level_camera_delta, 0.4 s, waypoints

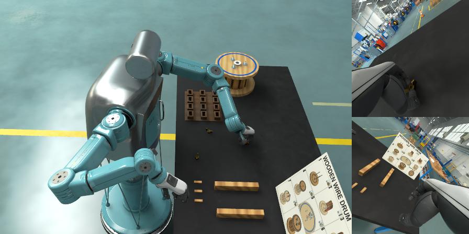R 25 1053 665, 1 100 0, 96 0 -28, 26, tips 16 18 124, 15 75 125, 6 43 74. L 396 1309 1167, 0 100 0, -81 0 -59, 5, tips 17 -31 106, 18 -59 108, 6 -44 70. Base. Camera 2157, 2 69 72, 100 -2 0

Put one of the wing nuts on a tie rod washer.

R500500500500500500499t500500500i500500500m500500500 L500438499500500500496t500498499i501504498m500500495 B500500500
